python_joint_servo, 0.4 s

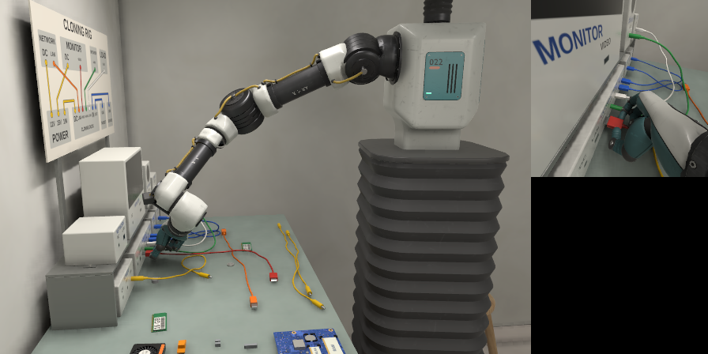R joints -31 66 61 -143 74 -9, 49 -726 21, 5 -52 -86, -99 -15 3, 8, tips 20 30 107, 18 60 109, 7 45 63, -10 43 56, -22 42 51. Torso joints 444. Base. Camera 1106 -347 470, -98 -7 -21, -7 100 0
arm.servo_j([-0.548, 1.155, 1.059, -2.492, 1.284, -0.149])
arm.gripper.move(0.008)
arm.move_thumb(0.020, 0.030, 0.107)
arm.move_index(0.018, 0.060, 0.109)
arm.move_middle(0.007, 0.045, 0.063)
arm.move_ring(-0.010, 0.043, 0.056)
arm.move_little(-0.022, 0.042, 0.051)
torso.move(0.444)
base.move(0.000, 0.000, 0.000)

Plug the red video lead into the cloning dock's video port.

arm.servo_j([-0.545, 1.156, 1.051, -2.488, 1.279, -0.157])
arm.gripper.move(0.000)
arm.move_thumb(0.020, 0.046, 0.098)
arm.move_index(0.021, 0.044, 0.099)
arm.move_ring(-0.010, 0.042, 0.056)
arm.move_little(-0.021, 0.041, 0.052)
base.move(0.000, 0.000, -0.001)
